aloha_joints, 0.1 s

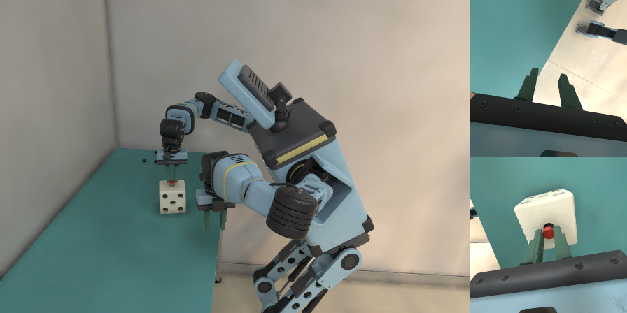R joints 136 28 -100 100 -76 86 -23, 500 -108 127, 1 0 -100, 100 4 1, 19. L joints 152 61 -109 132 -71 88 -16, 368 255 144, -1 0 -100, -99 -11 1, 36. Torso joints 381. Base. Camera 477 1219 786, -15 -91 -39, -99 14 5
[2.654, 1.069, -1.897, 2.311, -1.240, 1.534, -0.272, 0.33, 2.382, 0.495, -1.750, 1.739, -1.318, 1.498, -0.398, 0.17, 0.381, 0.000, 0.000, 0.000]

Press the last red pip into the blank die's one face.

[2.654, 1.069, -1.897, 2.312, -1.240, 1.534, -0.272, 0.33, 2.374, 0.495, -1.761, 1.753, -1.341, 1.483, -0.363, 0.08, 0.381, 0.000, 0.000, 0.000]
